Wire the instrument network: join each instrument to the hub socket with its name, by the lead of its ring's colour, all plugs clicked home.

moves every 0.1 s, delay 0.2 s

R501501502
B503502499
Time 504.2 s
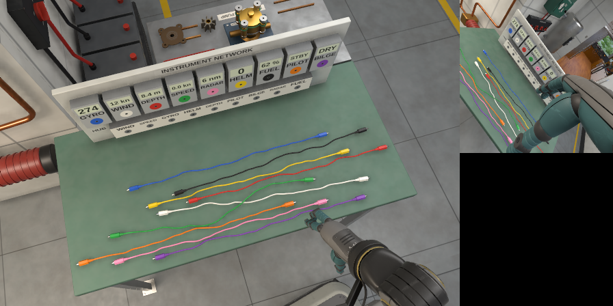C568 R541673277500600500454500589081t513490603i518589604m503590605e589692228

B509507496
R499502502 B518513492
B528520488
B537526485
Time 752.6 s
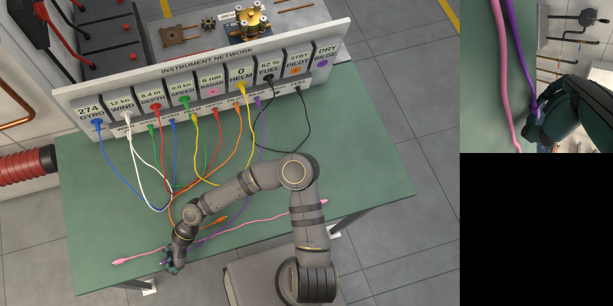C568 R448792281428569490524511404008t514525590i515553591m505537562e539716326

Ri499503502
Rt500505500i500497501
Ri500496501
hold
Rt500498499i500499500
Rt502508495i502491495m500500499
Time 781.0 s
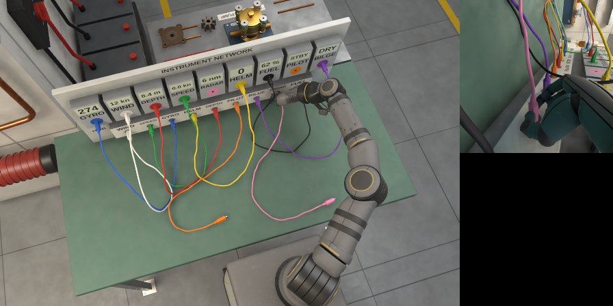C568 R537774413475573564407500465003t518528591i516548592m506537552e581723319

R501502510
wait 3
R501502505t499519488i504479485
R502502502t499507497i501492496
R503502500t500499500i500500501
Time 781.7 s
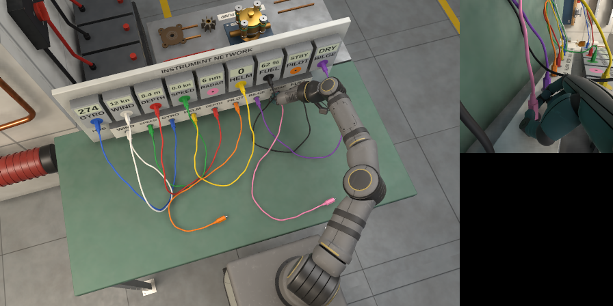C568 R537774414476573564407500465002t520529590i515549593m506537552e581724319

R503502499i500501500
Rt500497500i500502500
R502500499t500497500i500502499
R502497499t499494500i499506499m500500502
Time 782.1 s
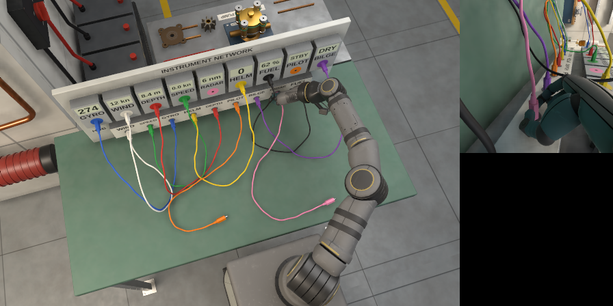C568 R537774413476573565406500465004t520528590i515551593m506537552e582723319

R501493498t497494501i499508498m500500505
R501487497t496496500m500500506
R501482497t496498500i500502499m500500505
R501481497m500500505
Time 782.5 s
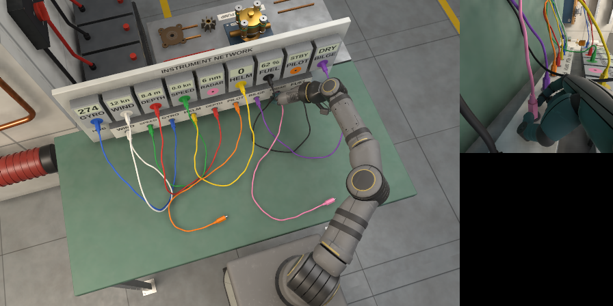C568 R538773413476573565406500465011t519523590i514556592m506537554e582722318

R500482497
R500489498m500499503
hold
hold
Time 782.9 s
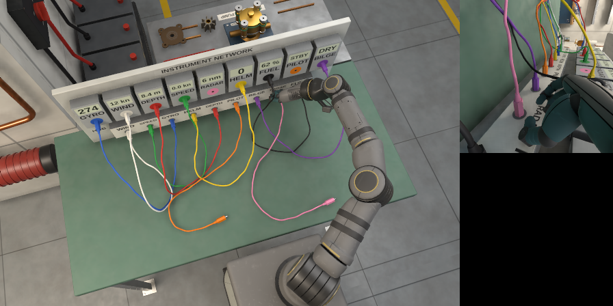C568 R538767412476573564406500465014t515521590i514558591m506537561e583719317

R500500500
hold
hold
R500499497502503500500t499495500i499505500
R500497494505507499500
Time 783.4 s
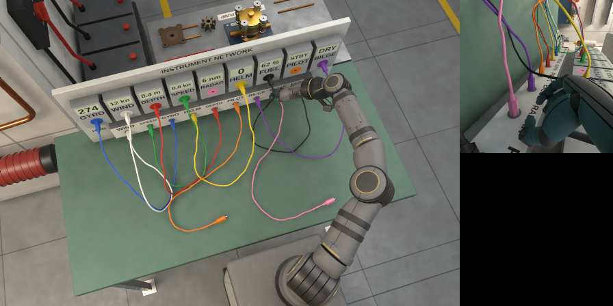C568 R538766412476573564406500465014t515521590i514558591m506536562e583718316

R498494488508513499500
R494492483511516499500
R490490478512519499500
R486490475512520499500
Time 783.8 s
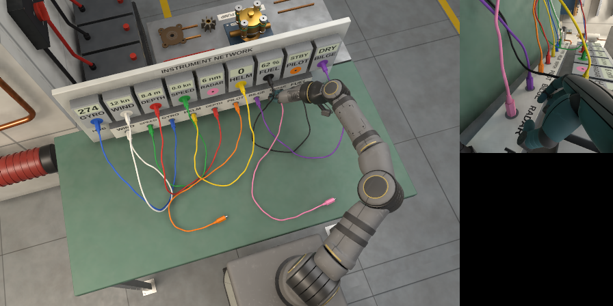C568 R538764410483569571403503474021t514516590i514563591m506536562e586714312

R482490472512520500500
R479491470511520501500
R477491468511521501500m499501500
R475491467511521502500
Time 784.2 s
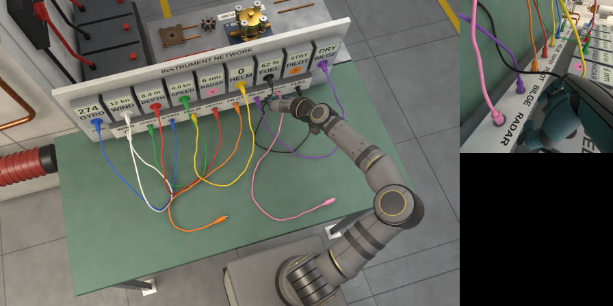C568 R534760402501558581400505498021t514516590i514563591m506536562e591704301

R473491465510521502500i500500501e479471487
R471492464509521503500e473472492
R469493461508522503500e467473496
R467493460507522503500e462475500
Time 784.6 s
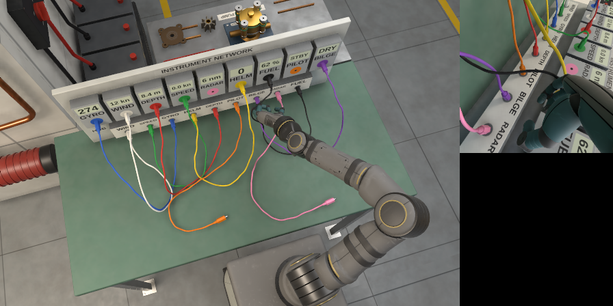C568 R527756392520548585403501523021t514516590i514562592m505537562e587694294

R467494458505522504500i500502500
R467494456504522505500
R467495454501522506500i500501499e458485506
R467496451498521506500e461490508
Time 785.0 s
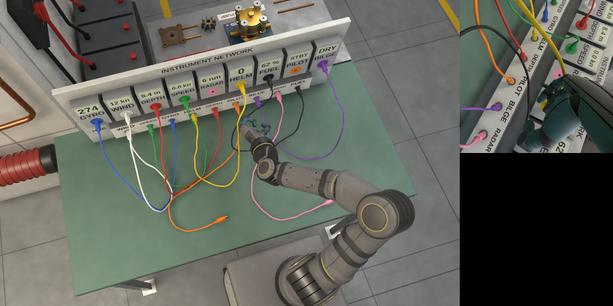C568 R517753378540544581411495546021t514516590i514563592m505537562e575685293

R467498449494520506500e466494508
R468500448490519505500e469497508
R469503447486516505500e473499508
R471505447483514504500e476501510
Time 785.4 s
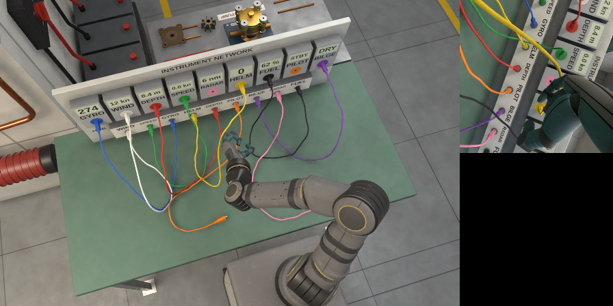C568 R506752361554549568425490566022t514516590i514563591m505537562e562681295

R473509447481511503500e479503511
R475513447480509502500e479505512
R477518445483506501500i500499500e476506511
R480523444488504501500e470506510
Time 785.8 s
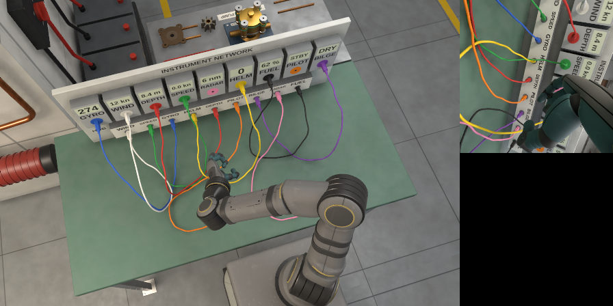C568 R496754343561562549437501578022t514516590i514564591m505537562e554681298

R483531444493502500500
R487538447
R492546453
R496550461
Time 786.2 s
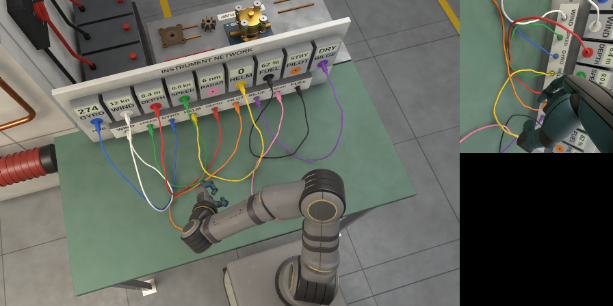C568 R490762324562569537440511580021t514516590i514563591m505537562e544683302

R500548474e460525514
R501542485e469524513
R502531494e480519511
R502521498
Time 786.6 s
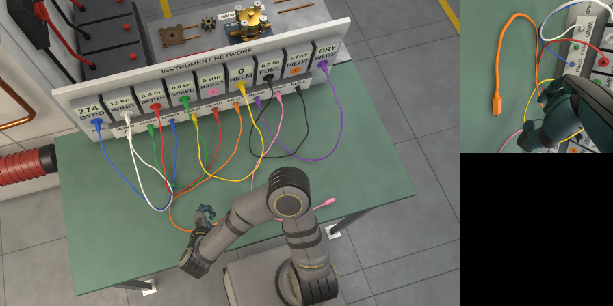C568 R488778312563568537441511580021t514516590i514563591m505537562e528689306

R501512499
hold
hold
hold
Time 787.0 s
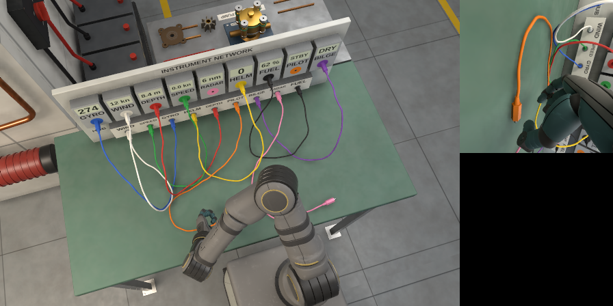C568 R489785311563569537441511580021t514516590i514563591m505537562e523694308

hold
R504504503500501500500t500505500i500495500
R507508504
R508513504500502501500
R507515503500502501500i500495500
R505515502
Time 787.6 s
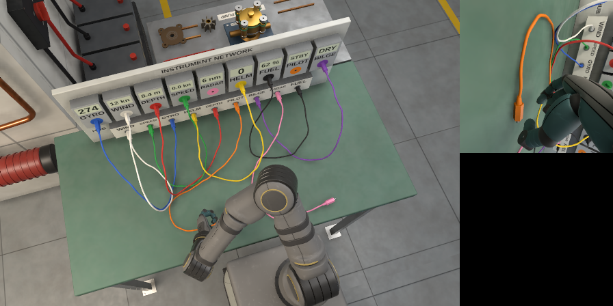C568 R490786311563569536441511580017t514519590i514559591m505537562e523695309

R503514502500502500500t500502500i500495500
R501511502t501502500i501495500
R500508501t501503500i501495500
Rt501503500i501495500
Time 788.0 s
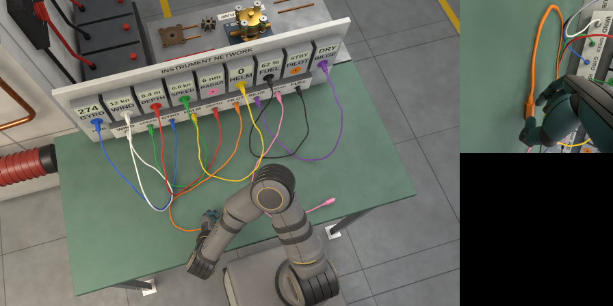C568 R491790312563569535443511581012t514522590i514555592m505537562e521697310

Rt500503500i500495500
Rt500503500i500496500
R501503500499500500500t500503499i501496498
Rt502513493i503487492m500500498
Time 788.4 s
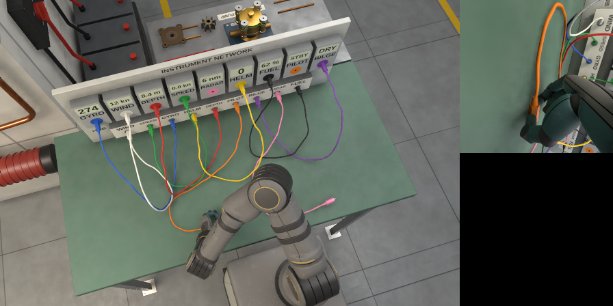C568 R491792312563569535444511582007t515525590i515551592m505537562e520699311

Rt503522487i505480485m501500497
R501500500t503524485i505480485
R500497500t503525483i505479484m500500497
R500489501i505478484
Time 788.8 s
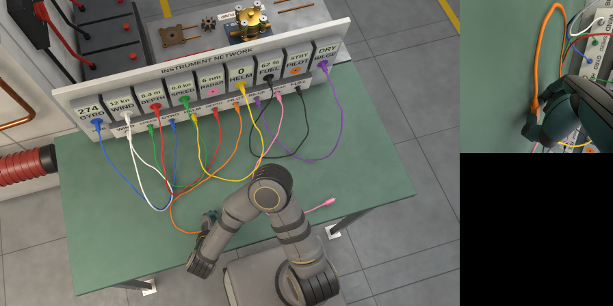C568 R491792312563569534444511582004t515526590i515548590m505537560e520699311

R499478503t503523485i504481487m500500497
R500467513t502518488i503484490e527477491
R502459527t501514491i502488493m500500497e539472488
R507458542501499500500t500510494i501492496e548471485
